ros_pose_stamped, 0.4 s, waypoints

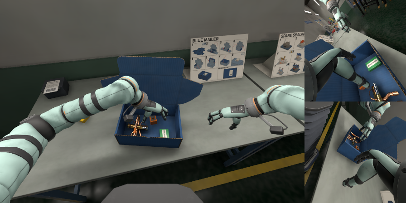R 363 -277 1011, 0 0 -100, 34 94 1, 66, tips 12 0 105, 18 78 106, 3 79 105. L 400 -12 995, 0 -1 -100, -16 99 -1, 80, tips 13 7 104, 18 -85 106, 3 -85 106. Base. Head 0 45. Camera 104 -3 1444, 66 0 -75, 0 -100 0
right_pose: {position: {x: 0.3633, y: -0.2772, z: 1.0107}, orientation: {x: 0.172, y: 0.985, z: 0.003, w: 0.002}}
right_gripper: {position: 0.0657}
right_thumb: {thumb_x: 0.0124, thumb_y: 0.0001, thumb_z: 0.1046}
right_index: {index_x: 0.0177, index_y: 0.0781, index_z: 0.1055}
right_middle: {middle_x: 0.0034, middle_y: 0.0787, middle_z: 0.1052}
left_pose: {position: {x: 0.4001, y: -0.0123, z: 0.9950}, orientation: {x: -0.083, y: 0.997, z: -0.003, w: 0.001}}
left_gripper: {position: 0.0799}
left_thumb: {thumb_x: 0.0129, thumb_y: 0.0072, thumb_z: 0.1043}
left_index: {index_x: 0.0177, index_y: -0.0852, index_z: 0.1056}
left_middle: {middle_x: 0.0029, middle_y: -0.0853, middle_z: 0.1056}
base: {forward: 0.0000, left: 0.0000, turn_left: 0.000}
head: {pan: 0.000, tilt: 0.786}

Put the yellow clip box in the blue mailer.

right_pose: {position: {x: 0.3632, y: -0.2767, z: 1.0111}, orientation: {x: 0.172, y: 0.985, z: 0.002, w: 0.002}}
right_gripper: {position: 0.0655}
right_thumb: {thumb_x: 0.0127, thumb_y: 0.0005, thumb_z: 0.1044}
right_index: {index_x: 0.0176, index_y: 0.0774, index_z: 0.1054}
right_middle: {middle_x: 0.0035, middle_y: 0.0787, middle_z: 0.1051}
left_pose: {position: {x: 0.4413, y: 0.1467, z: 0.9875}, orientation: {x: -0.265, y: 0.964, z: -0.004, w: -0.002}}
left_gripper: {position: 0.0803}
left_thumb: {thumb_x: 0.0130, thumb_y: 0.0074, thumb_z: 0.1045}
left_index: {index_x: 0.0177, index_y: -0.0857, index_z: 0.1056}
left_middle: {middle_x: 0.0029, middle_y: -0.0856, middle_z: 0.1055}
base: {forward: 0.0000, left: -0.0001, turn_left: 0.000}
